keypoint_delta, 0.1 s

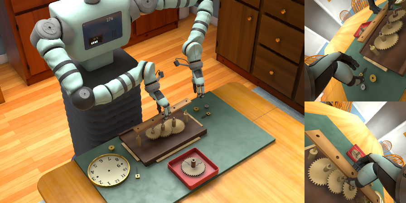R 10 1124 1283, 0 100 0, 58 0 -82, 28, tips 13 19 104, 18 59 105, 3 59 105. L 170 1144 1443, 0 100 0, -35 0 94, 28, tips 13 -19 104, 19 -60 106, 5 -60 106. Base. Camera 1264, -2 63 77, 100 3 0

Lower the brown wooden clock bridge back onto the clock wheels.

R500500499508499488491499514t501513497i500493498m500496499 L509502507500501500499501500t500500500i500500500m500500500 B500500500
